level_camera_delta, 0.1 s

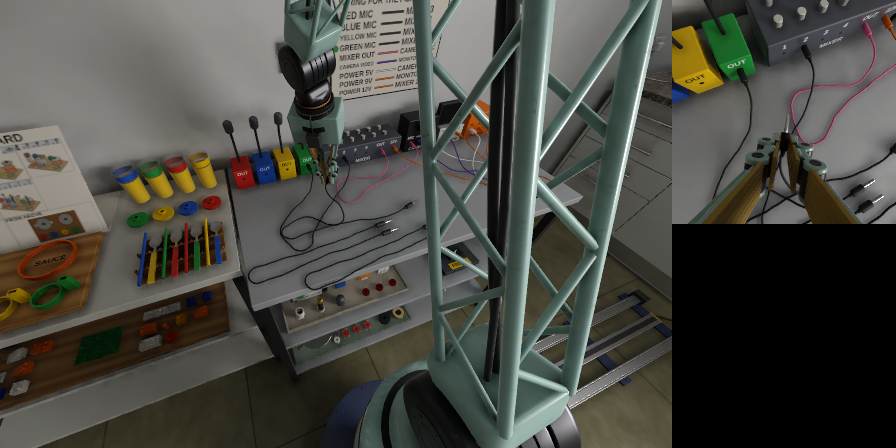R -26 501 659, 9 97 21, 98 -5 -18, 12. Base. Head -22 47. Camera 607, 0 74 68, 100 0 0

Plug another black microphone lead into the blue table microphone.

R448501501500482504488 B500500500
